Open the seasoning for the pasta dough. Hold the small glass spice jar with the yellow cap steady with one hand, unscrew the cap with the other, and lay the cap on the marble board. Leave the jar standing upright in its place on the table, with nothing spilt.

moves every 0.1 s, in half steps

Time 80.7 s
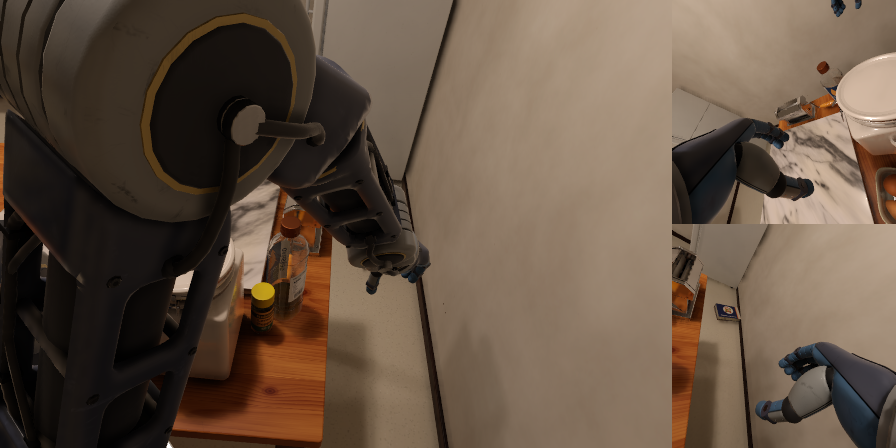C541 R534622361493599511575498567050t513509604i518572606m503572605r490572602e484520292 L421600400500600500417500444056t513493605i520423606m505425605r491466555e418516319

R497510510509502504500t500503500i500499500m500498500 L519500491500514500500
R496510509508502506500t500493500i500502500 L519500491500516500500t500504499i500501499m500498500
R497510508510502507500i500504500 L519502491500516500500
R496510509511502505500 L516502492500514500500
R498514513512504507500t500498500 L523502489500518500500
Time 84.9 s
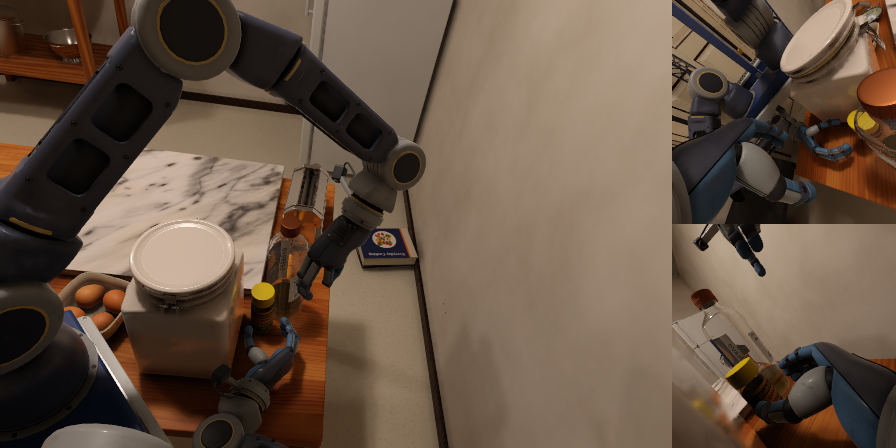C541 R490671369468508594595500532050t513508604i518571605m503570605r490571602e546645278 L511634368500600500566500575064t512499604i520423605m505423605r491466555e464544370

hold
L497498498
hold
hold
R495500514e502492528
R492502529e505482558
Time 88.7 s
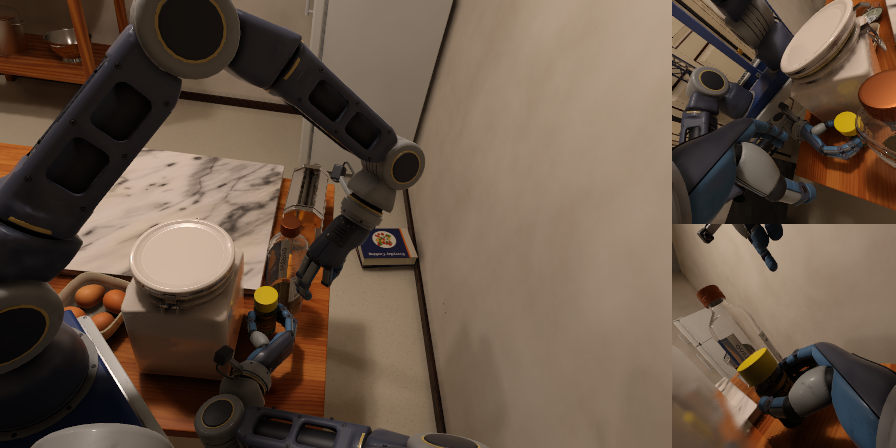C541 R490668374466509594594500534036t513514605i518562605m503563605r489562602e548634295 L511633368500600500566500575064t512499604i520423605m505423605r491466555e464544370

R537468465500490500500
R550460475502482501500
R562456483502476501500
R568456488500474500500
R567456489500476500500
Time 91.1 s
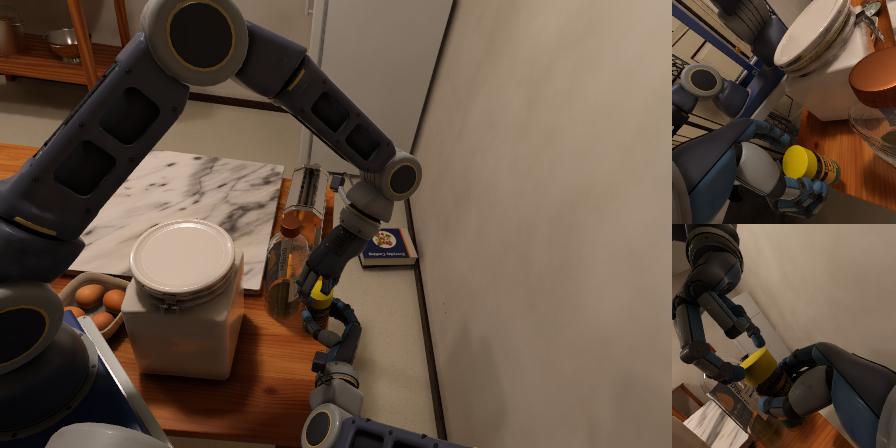C541 R512652367441509580580500559036t512514605i518562605m503563605r489562602e553591271 L511639368500600500566500575051t513492604i520429605m505428605r491466555e466546372

L500522500t500495500i500505500m500505500
L498512499t500496500i500505500m500505500
Lt500496500i500505500m500505500
L498498499t500496500i500504500m500505500
Lt500501500i500499500m500505500
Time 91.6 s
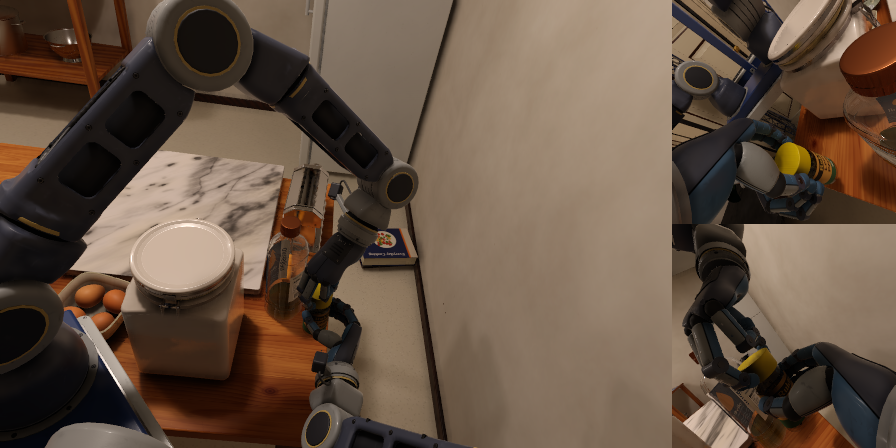C541 R512652367441509580580500559036t512514605i518562605m503563605r489562602e553591271 L511643368500600500566500575038t513487604i520436605m505436606r491466555e466548373

Lt501493500i500503500m500503499
Lt502478495i499511498m500509496r500499498
Lt502472492i499513497m500512495r500500497
Lt502474493
Lt502473492i498515497m500515496r500500498
Lt502472492r500500498
Rt501512498i499494499m500497500 Lt503471491r500500498
Rt500504500i500498500m500499500r500499500 Lt503470490i498516496m499515495r500500498
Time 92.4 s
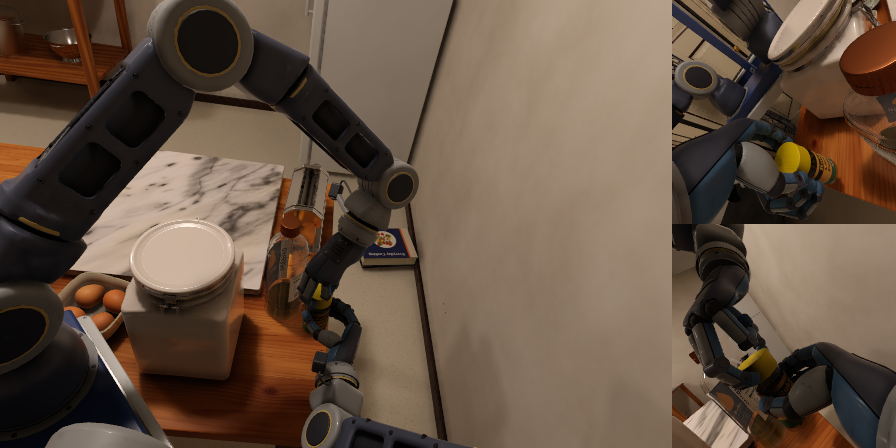C541 R512652367441509580580500559036t512514605i517562605m503563606r489562602e553591271 L511643368500600500566500575034t513485604i520438605m505437605r491466550e467548373

Rt500499500i500501500m500501500r500501500 Lt503469490m499516495r500499498
Rt500497500i500503500m500503500r500503500 Lr500499498
Rt500495500i500505500m500505500r500506500 Lt503468489i498517495m500516494r500499498
Rt500494500i500507500m500506500r500508500 Lm500517494
Rt500497500i500505500 Lt503467488r500499499
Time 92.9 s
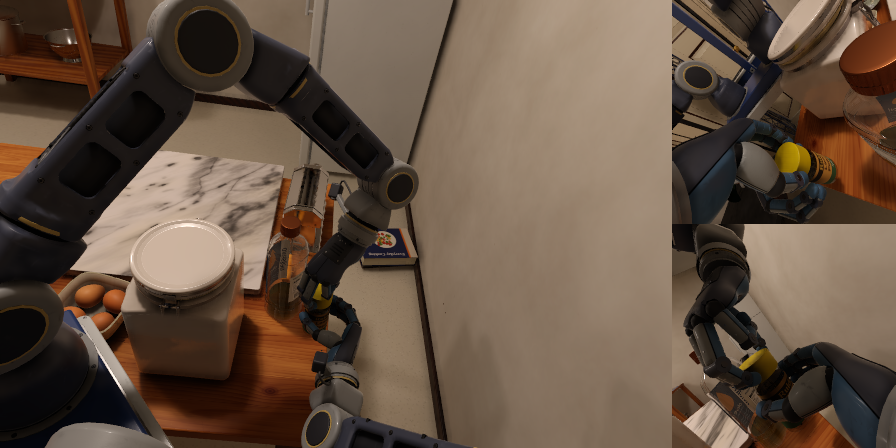C541 R512652367441509580580500559048t512508605i518569606m503569606r489569603e553591271 L511643368500600500566500575034t513485604i521438605m504438605r491465548e467548373

Lt503466488
Lt504465487i497518495
Lm500518493
R497498500502500501500 Lt504464486
R489498512506500505500t500501500 Li498519495
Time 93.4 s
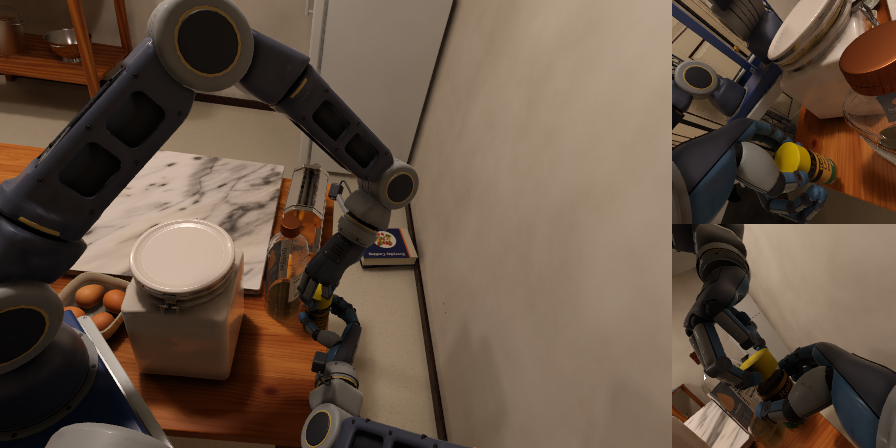C541 R512652367441508580580501559050t512508605i518570606m503570606r489571603e553592271 L511643368500600500566500575034t513484604i520438605m504438605r491464547e467548373

R478498524511500508500 Lt504463485
R473498530514500508500
R473498530514500508500
R476496527513500509500
R478496521511500508500
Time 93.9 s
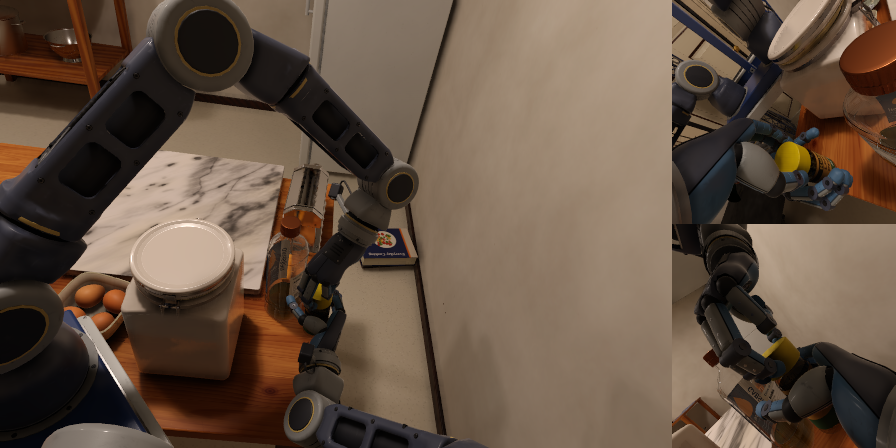C541 R506651375441493580580500560049t512509605i518570606m503570606r489571603e555604277 L511643368500600500566500575034t513484604i521438605m504437605r491464547e467548373

R486498512
hold
hold
hold
Rt502512500i500488500m500489500r500488500
Rt502521500i502493502m499492502r498490501
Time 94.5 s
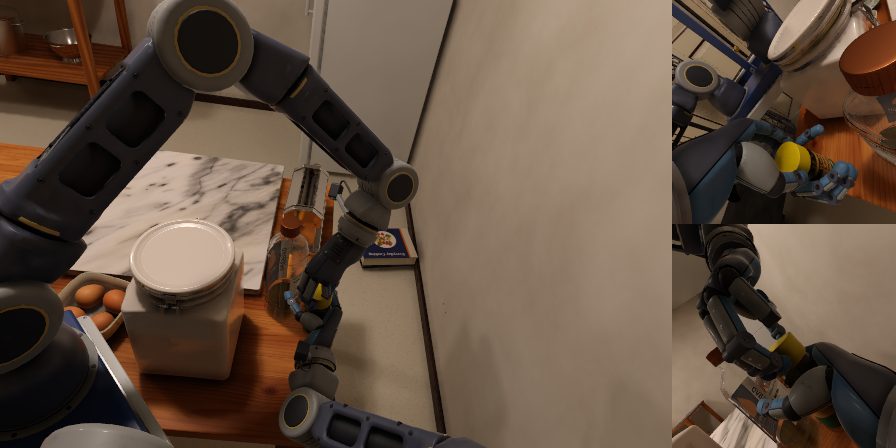C541 R505651376441491580580500559037t513515605i518564606m503565606r489565603e555607279 L511643368500600500566500575034t513484604i521438605m504437605r491464547e466548373

Rt504530494i501485498m500485496r499485497
Rt505534486i501485497m501485495r501486496
Rt506532481i499497499m501486494r502486495
Rt505528477i499493500m501487493r502487494 Lt503464486i497520494
Rt504525475m501488492r501487493
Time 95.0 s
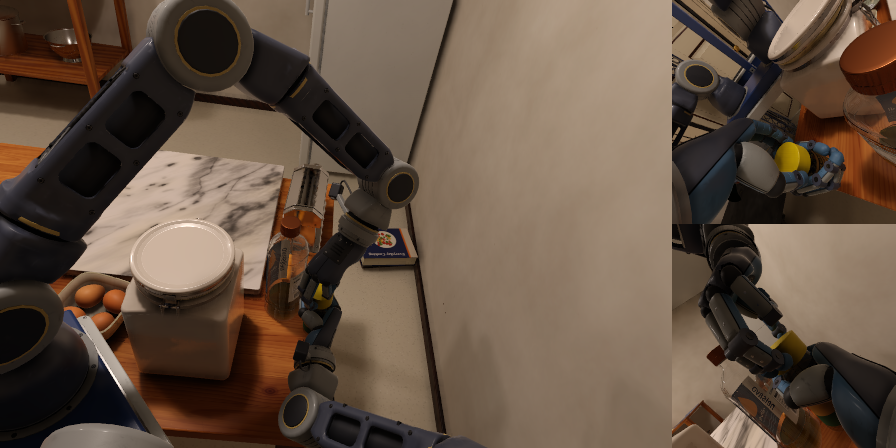C541 R505651376441492580580500559000t518545595i519558606m504543598r490545596e555607279 L511643368500600500566500575034t513484604i521438605m504438605r491464547e467548373

Rt504524474m500488491r501488492
Rt503523474m500489491r502489492
Rt503521475m499490490r502491493
Rt503521477m501491489r502494496
Ri499491498m503492489r501497498
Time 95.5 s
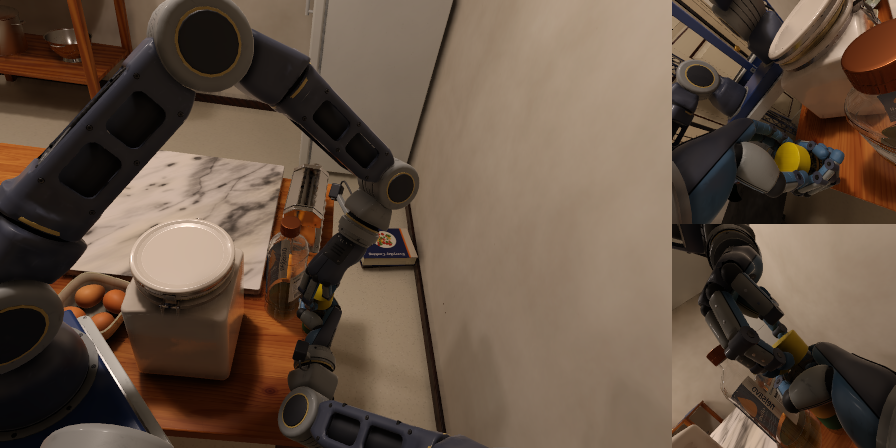C541 R505651376441492580581499559000t519546589i518555606m504529584r491535589e555607279 L511643368500600499566500575034t513484604i520438605m504438605r491464547e467548373

L496498502500498500500
R499498502m500494488 L496498502500484500500
R496498505i500494499r501498498 L497498500502470501500
Rm498495492r502496496 L497498500503462500500
R497496500m499496496r502495495 L498498499501462498500
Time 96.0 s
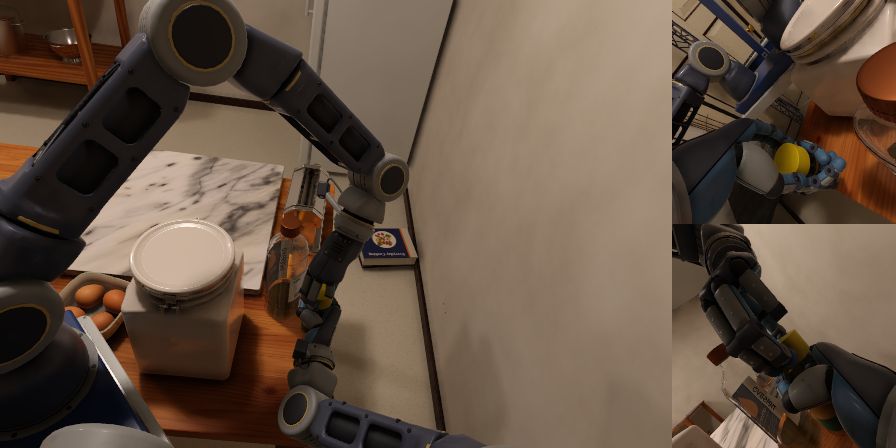C541 R504651377441491580580499559000t519546588i518554606m504526577r492533587e555607280 L511643369500600500549500587034t508484604i521439605m505437605r491464547e464547374

Rr502494495 L498498499501460498500
Ri500493499m500496497r501496496 L500498500500460500500
R496498502500500500500 L501498498501458498500t512463486
L501498498501456498500
L501496498501448498500t516463486m499520493
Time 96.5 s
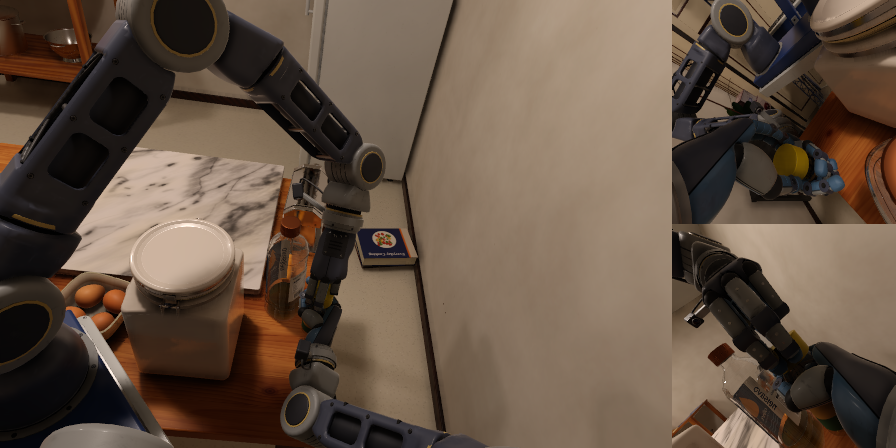C541 R504651377440490579580499561000t519546585i518554606m504527579r492532584e555607280 L511643369499600500514501599033t504484604i521440605m506437605r491464547e459544375

L501496498501442498500
R496498499 L501496498501438498500t516463485
L500498500501438498500
L497498500500440500500i496519494m498517493
L497498500500440500500e473476486
